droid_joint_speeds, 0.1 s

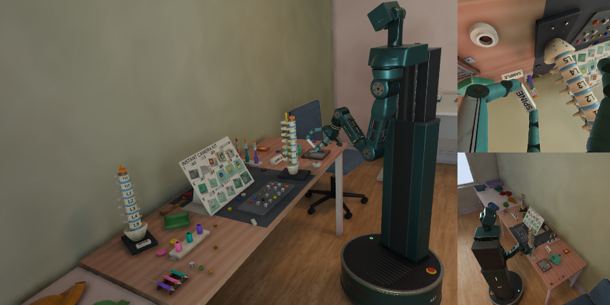R joints 88 5 133 0 -110 -70, 181 -396 157, 62 -54 -57, 72 9 69, 112, tips 0 -35 150, 94 54 138, -42 24 154. Torso joints 610. Base. Camera 1467 1079 841, -42 -84 -33, -87 48 -12

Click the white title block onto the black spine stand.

[-0.04, 0.03, -0.04, -0.07, 0.00, -0.67, 0.34, 0.000, 0.000, 0.000, 0.000, 0.000, 0.000, 0.000, 0.000, 0.000, 0.000, 0.000, 0.000, 0.00]
